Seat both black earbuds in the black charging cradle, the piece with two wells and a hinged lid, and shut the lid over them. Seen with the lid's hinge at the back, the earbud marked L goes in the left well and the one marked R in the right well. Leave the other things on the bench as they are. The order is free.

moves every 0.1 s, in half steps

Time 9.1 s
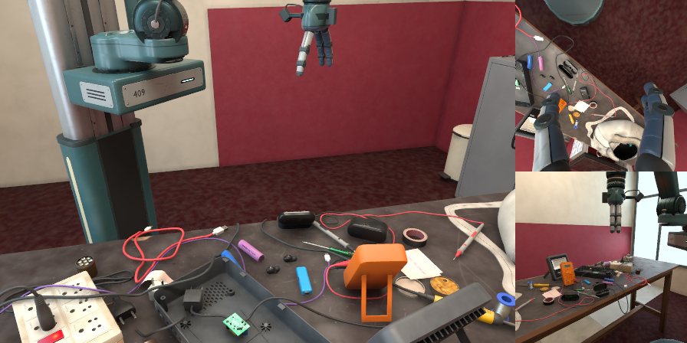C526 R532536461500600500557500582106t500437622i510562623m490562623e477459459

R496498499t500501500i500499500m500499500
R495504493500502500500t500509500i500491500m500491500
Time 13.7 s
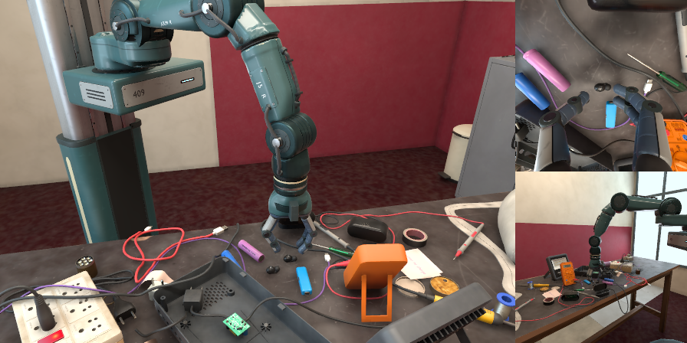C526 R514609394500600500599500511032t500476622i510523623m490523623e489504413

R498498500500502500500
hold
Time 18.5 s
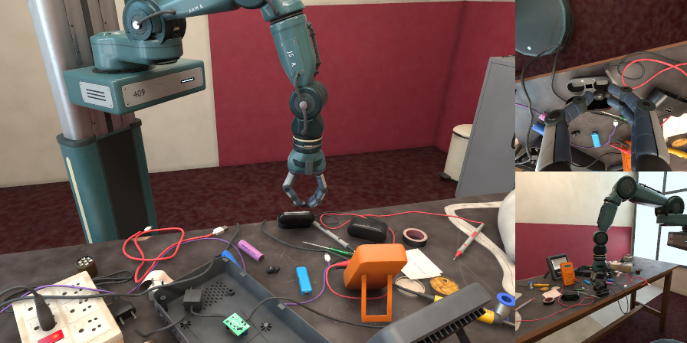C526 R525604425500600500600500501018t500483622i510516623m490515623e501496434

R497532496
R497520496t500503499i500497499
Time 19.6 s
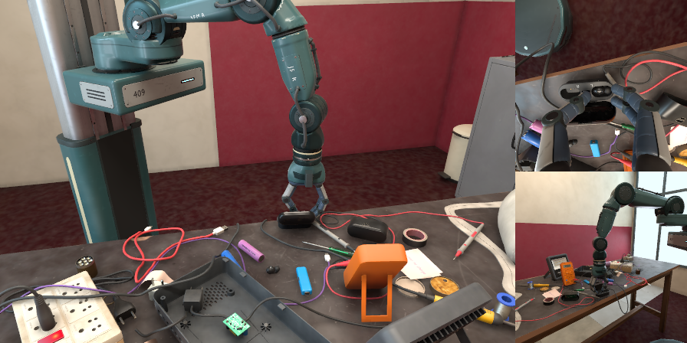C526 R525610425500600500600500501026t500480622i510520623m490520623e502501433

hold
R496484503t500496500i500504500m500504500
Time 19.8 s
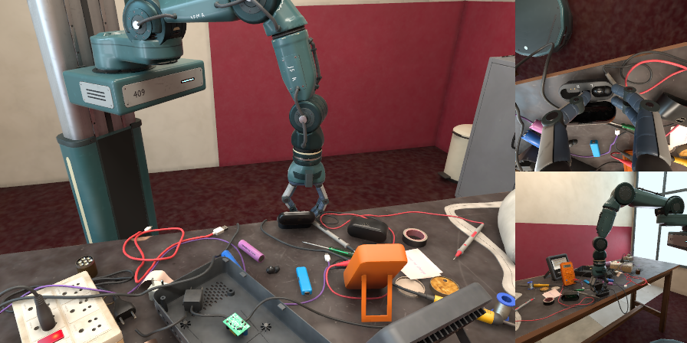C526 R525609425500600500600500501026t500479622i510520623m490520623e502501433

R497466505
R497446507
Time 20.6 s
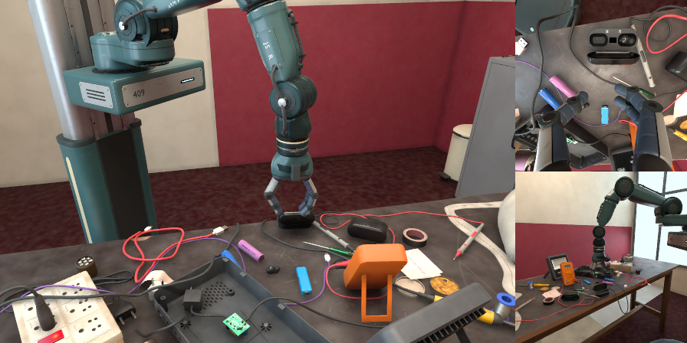C526 R514597405500600500599500511034t500476622i510524624m490524623e491490422

R454508411500486500500
R460516422500488500500
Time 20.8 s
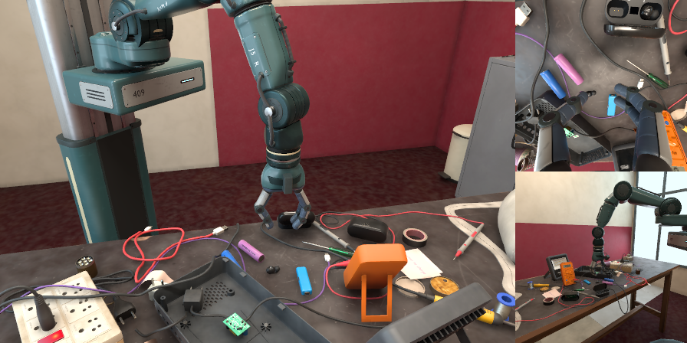C526 R510598395500600500599500516034t500476622i510524624m490524623e487492416

R466526437500490500500
R476536458
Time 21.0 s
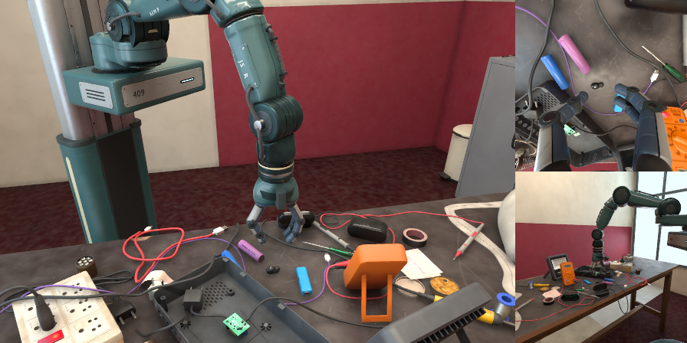C526 R507602389500600501598500519034t500476622i510524624m490524623e484495411

R486540476498498498500
R492536489
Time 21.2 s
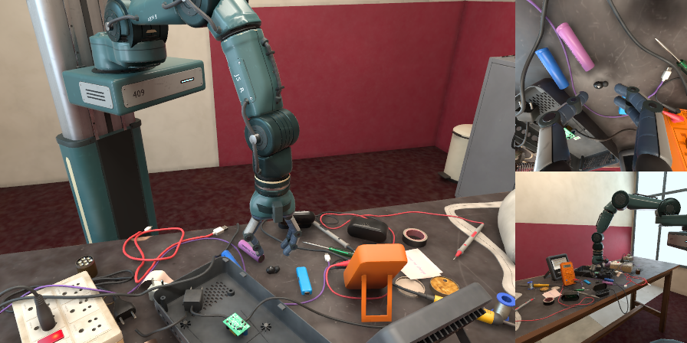C526 R506606387500600500598500520034t500476622i510524624m490524623e483500408

R497526496
R498514500
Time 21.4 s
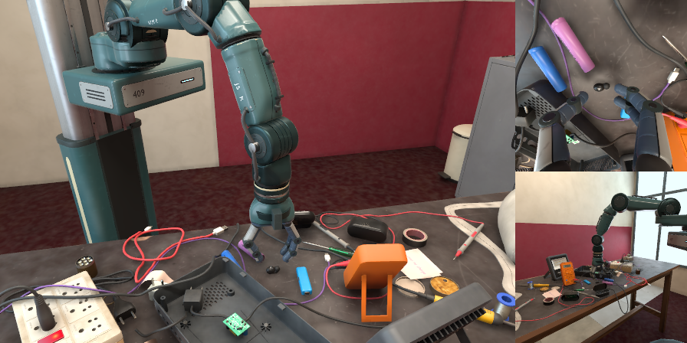C526 R506609387500600500598500520034t500476622i510524624m490524623e483503408

R498504500500500500500
hold
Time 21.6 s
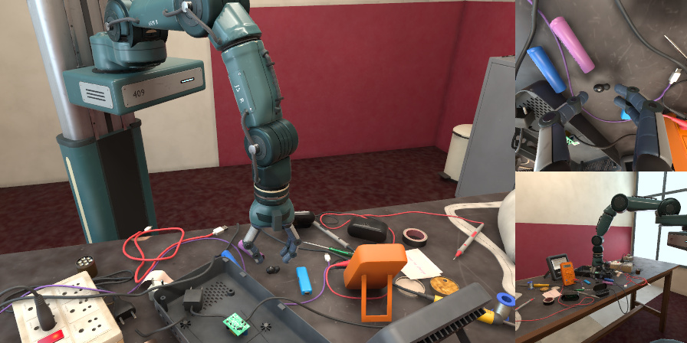C526 R505609387500600500598500520034t500476622i510524624m490524623e483503408

hold
hold
R498506500500496500500
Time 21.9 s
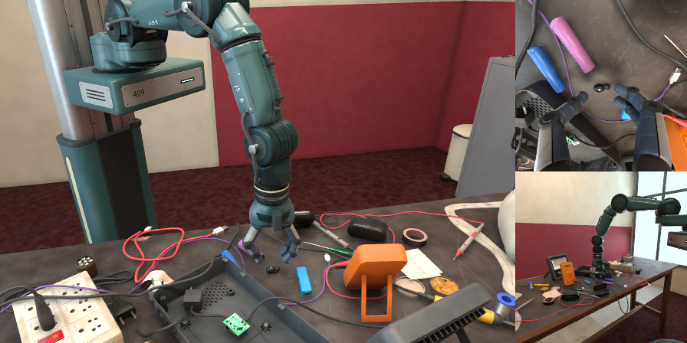C526 R505609387500600500598500520034t500476622i510524624m490524623e483503407

R498514500500492500500
R498520500500492500500
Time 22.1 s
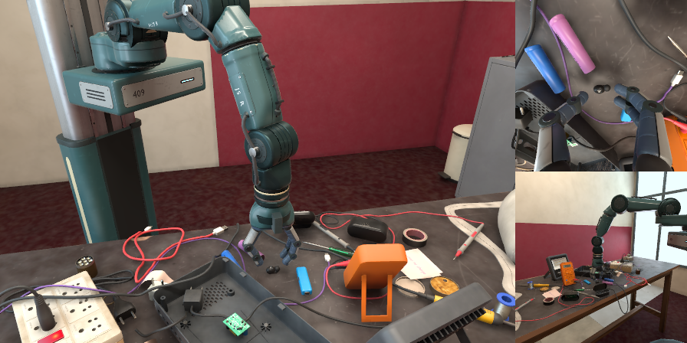C526 R505611387500600500597500523034t500476622i510524624m490524623e483505407

R498522500500494500500
R498518500
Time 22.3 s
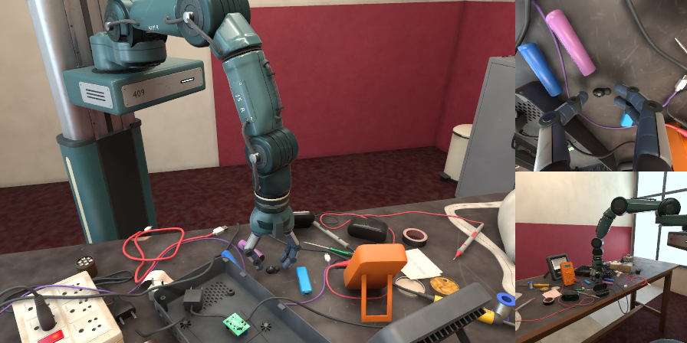C526 R505613387500600500597500525034t500476622i510524624m490524623e483507407

R498510500
R498504500
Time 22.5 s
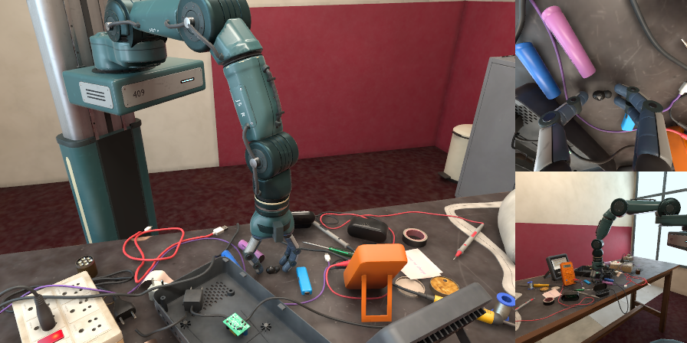C526 R505615387500600500597500525034t500476622i510524624m490524623e483509407

hold
hold
Rt500504500i500495500m500496500
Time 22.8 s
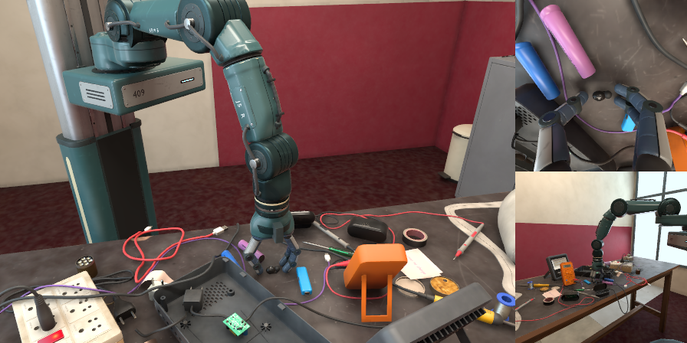C526 R505615386500600500597500525034t500476622i510524624m490524623e483509407

Rt500511500i500489500m500489500
Rt500503499i500497499m500497499
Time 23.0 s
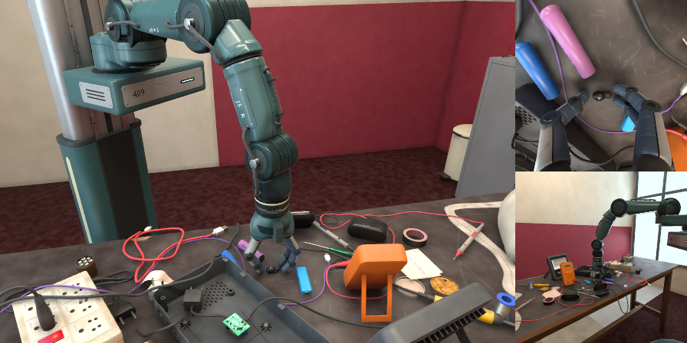C526 R505615386500600500597500525028t500479622i510521624m490521623e483509407

Rt500502500i500497499m500498500
Rt500501500i500498500m500499500
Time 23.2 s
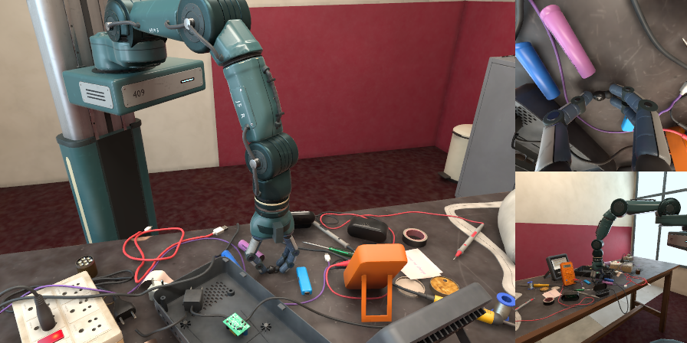C526 R505615386500600500597500525023t500481622i510518623m490519623e483509407

Rt500505499i500495499m500496499
Rt500506499m500495499
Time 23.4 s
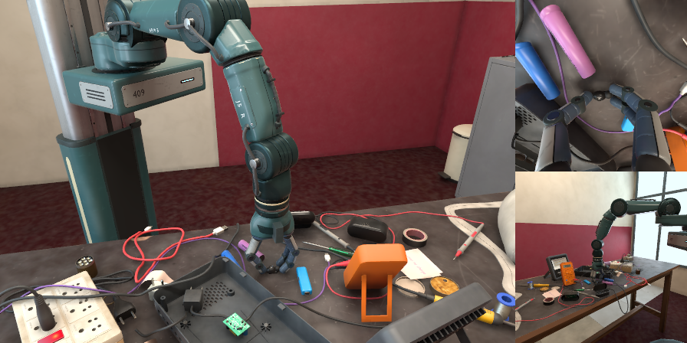C526 R505615386500600500597500525021t500482622i510517623m490518623e483509407

Rt500499500i500499500m500499500
Rt500502500i500499500m500497500
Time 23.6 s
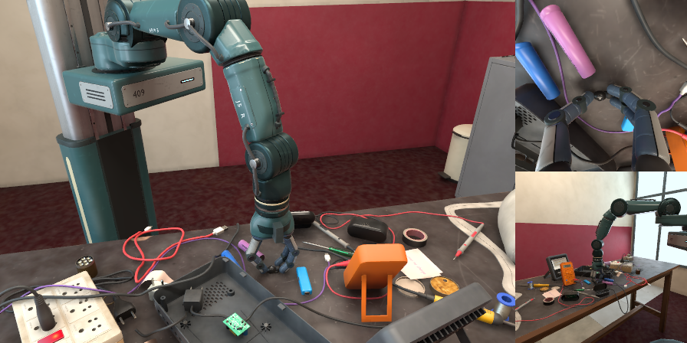C526 R505615386500600500597500525019t500483622i510514622m490518623e483509407

Rt500503499i500499500m500496499
hold
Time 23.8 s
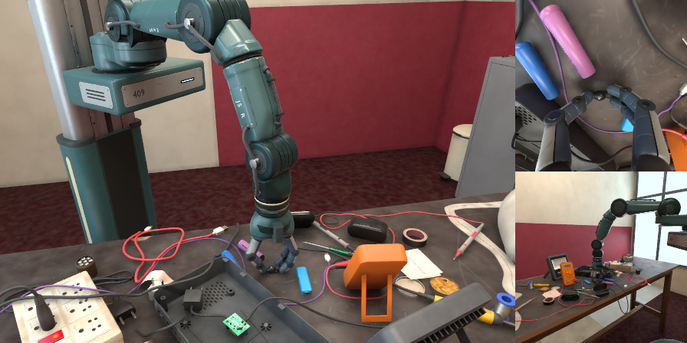C526 R505615386500600500597500525019t500483622i510514623m490518623e483509407

Rt500504499i500498500m500496499
hold
hold
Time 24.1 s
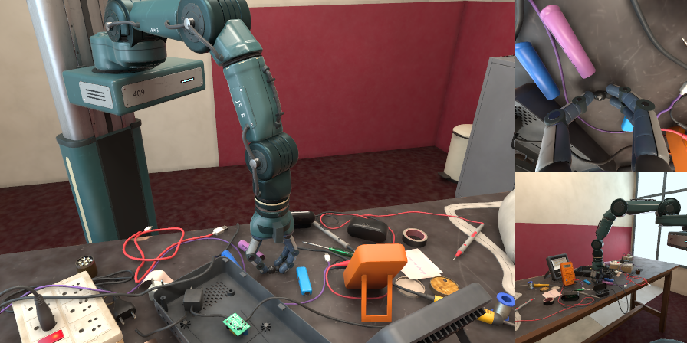C526 R505615386500600500597500525018t500483622i510514623m490518623e483509407

R498486500t500504499m500495499
R498472500i500498499
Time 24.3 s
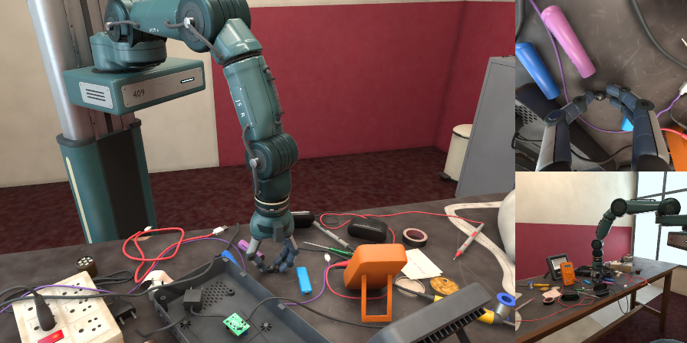C526 R505614386500600500597500525018t500483622i510513623m490518623e483508407

R498458500t500503499i500499499
R499444504m500496499
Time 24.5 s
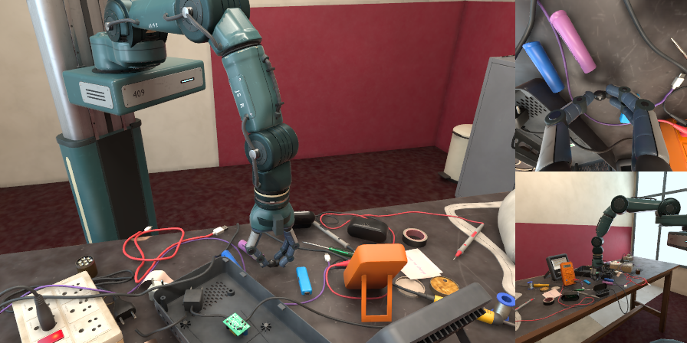C526 R505610386500600500597500525017t500483622i510513622m490518623e483504407

R502434522500504500500
R506432544500506500500
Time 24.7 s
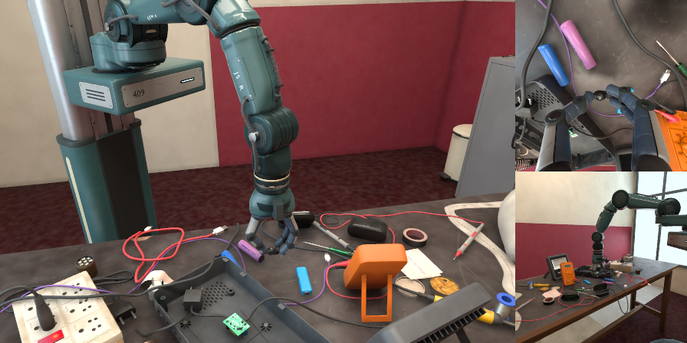C526 R506602388500600500597500524018t500483622i510513622m490518623e483497409

R512454569500508500500
R518478588500508500500t500504499i500499500m500495499
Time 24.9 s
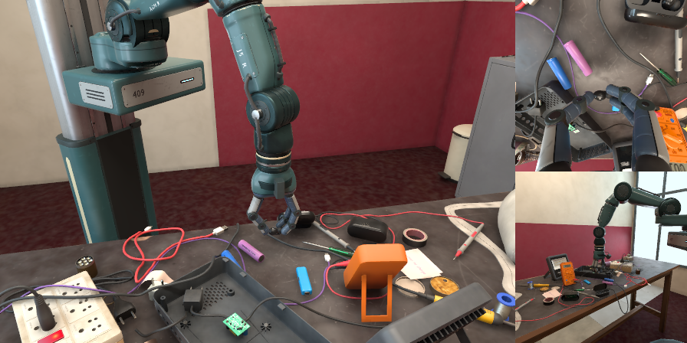C526 R507597395500600500598500521018t500483622i510513622m490518623e484490414

R518492592500508500500
R518498588502508500500
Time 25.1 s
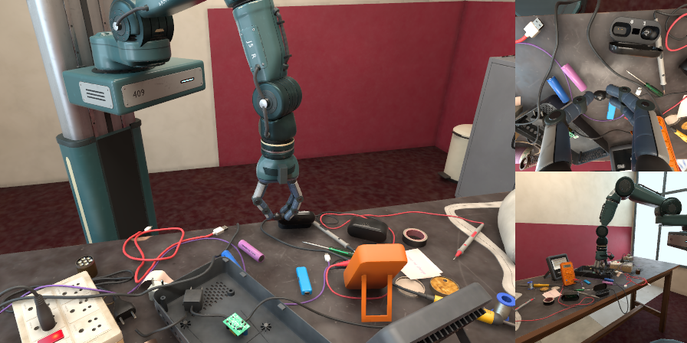C526 R509596406500600499598500518017t500484622i510513622m490518623e488487420

R514500579502508500500
R512500569500506500500
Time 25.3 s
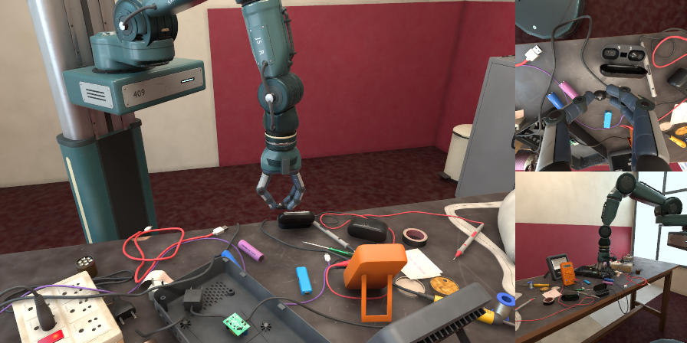C526 R511596412501600500599500516017t500484622i510513622m490518623e491486425

R508500557500504500500
R506504546
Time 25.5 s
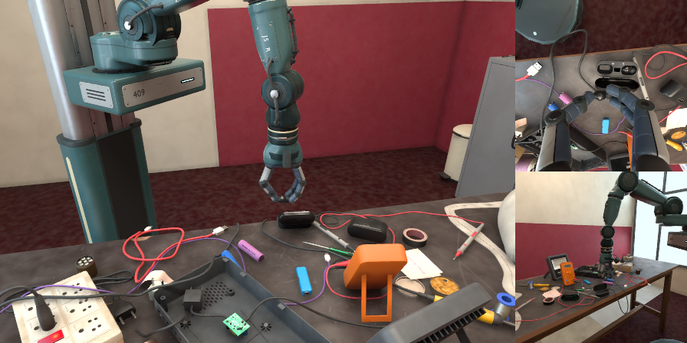C526 R512596421500600499599500514017t500484622i510513622m490518624e494486430

R504510532
R501512518
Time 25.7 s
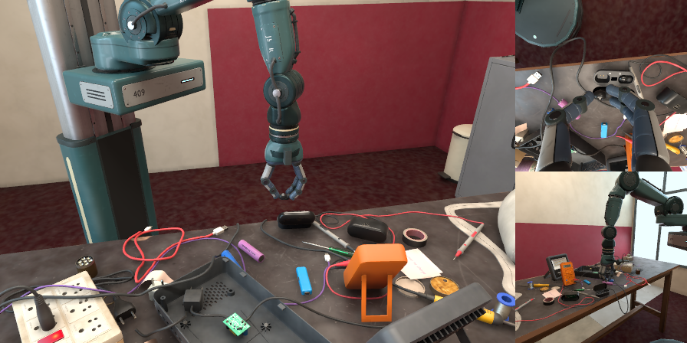C526 R513597425500600499599500514017t500484622i510513622m490518624e495486432

R499508508
hold
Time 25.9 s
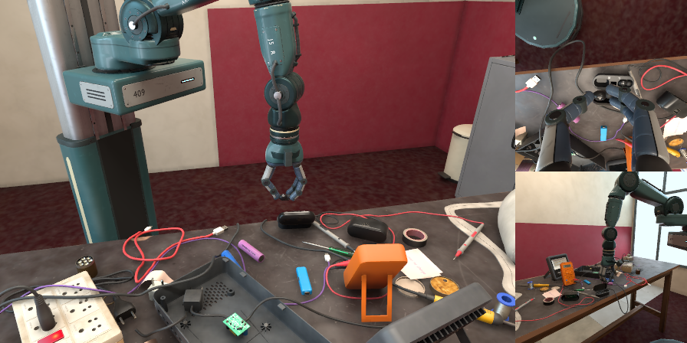C526 R513599426500600500599500514017t500484622i510513622m490518624e496487433

hold
hold
hold
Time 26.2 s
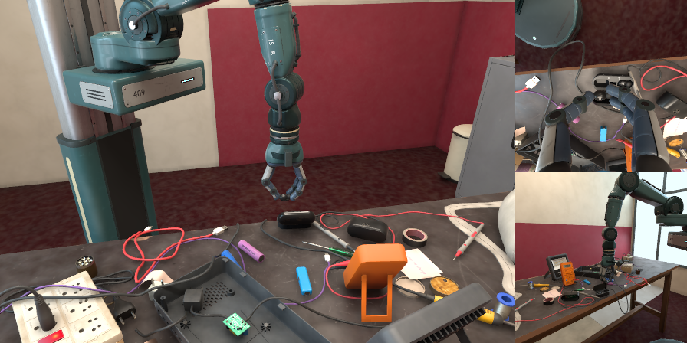C526 R513599426500600500599500514017t500484622i510513622m490518624e496487433

R498514498500502500500
R497530496
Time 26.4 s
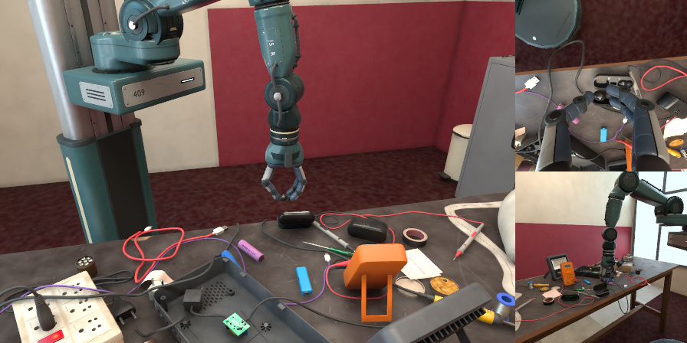C526 R513600426500600500599500513017t500484622i510513622m490518624e497488433

R497538494
R497538494
